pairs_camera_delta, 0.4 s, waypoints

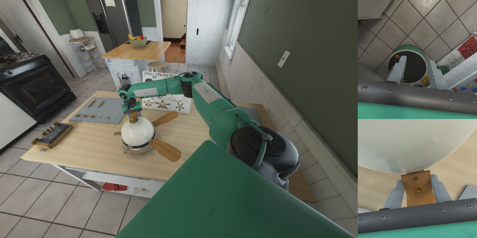R -291 -4 813, 0 71 71, -94 24 -25, 51. L -520 517 16, -1 71 70, -45 -63 63, 42. Base. Head -47 45. Camera 676, 0 -71 -71

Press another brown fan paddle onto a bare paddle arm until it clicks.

R: position x=+0 y=-4 z=-2 rotation rx=+0.0 ry=+0.1 rz=+0.0 grip=-10 | L: position x=-1 y=-1 z=+0 rotation rx=+0.0 ry=-0.1 rz=+0.0 | base forward=+0 left=+0 turn_left=+0.0
